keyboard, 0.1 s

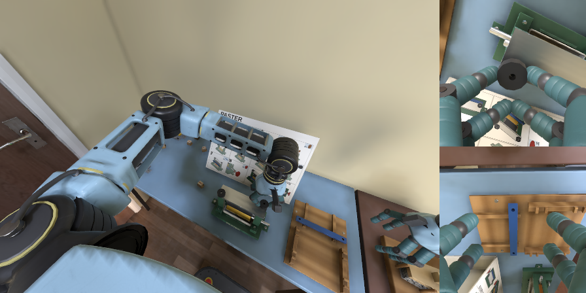R 475 492 118, -21 97 12, -48 0 -88, 66, tips 19 -41 131, 19 41 131, -19 41 131, -19 -41 131. L 148 486 233, 0 100 0, -100 0 9, 23, tips 19 19 130, 19 -20 131, -19 -7 126, -19 5 126. Base. Camera 633, 0 71 71, 100 0 0

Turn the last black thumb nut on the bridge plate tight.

L> x15 thumb 0 3 2 index 0 -3 2 middle 0 -3 2 ring 0 3 2
